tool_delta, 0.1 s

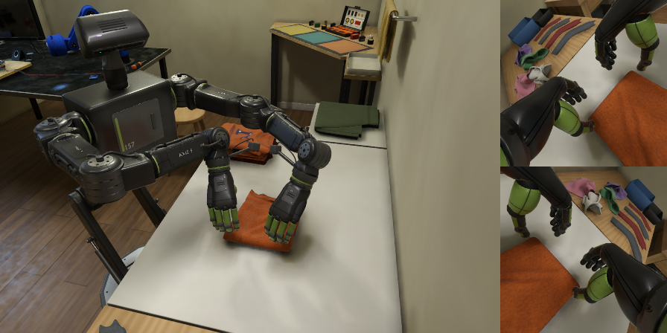R -58 681 756, 12 99 11, 7 10 -99, 50, tips 14 15 124, 22 79 125, 4 79 125, -13 80 122, -28 82 109. L 65 681 720, -4 99 16, 60 -10 79, 49, tips 14 -15 124, 21 -78 125, 4 -79 125, -13 -79 122, -28 -81 109. Base. Camera 776, -1 56 83, 100 2 0

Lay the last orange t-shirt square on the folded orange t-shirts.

R500500502500500500501t500500500i500500500m500499500r500499500l500499500 L500500502500500500501t500500500i500500500m500500500r500501500l500500500 B500500500
